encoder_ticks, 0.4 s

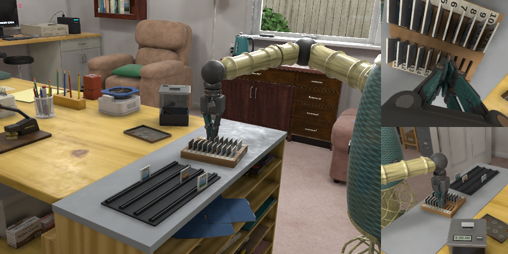R joints 100 42 80 110 98 85 -28, 684 -119 60, -4 0 -100, 99 9 -4, 2. Torso joints 482. Camera 123 1116 550, 44 -84 -32, -88 -48 3
3189,2529,2953,3304,3163,3016,1726,2,482

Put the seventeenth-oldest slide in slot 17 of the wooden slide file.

3189,2528,2953,3304,3163,3016,1726,17,482
